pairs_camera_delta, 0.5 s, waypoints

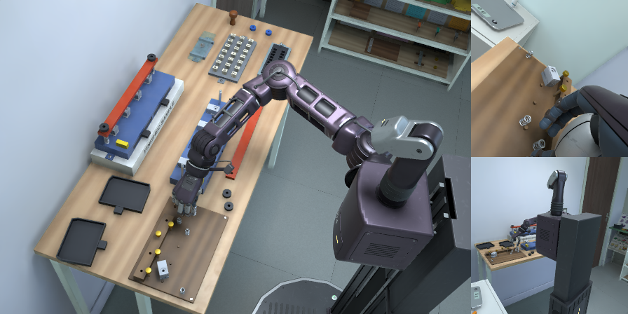R -126 142 1395, -8 59 80, -49 68 -55, 23, tips 12 21 105, 20 57 105, 5 57 105, -8 34 55, -18 33 50. Base. Camera 1284, 8 -59 -80

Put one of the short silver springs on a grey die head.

position x=-7 y=+40 z=-17 rotation rx=-0.3 ry=+3.0 rz=+4.0 thumb thumb_x=+0 thumb_y=+0 thumb_z=+0 index index_x=+0 index_y=+0 index_z=+0 middle middle_x=+0 middle_y=+0 middle_z=+0 ring ring_x=+0 ring_y=+0 ring_z=+0 little little_x=+1 little_y=+0 little_z=-1
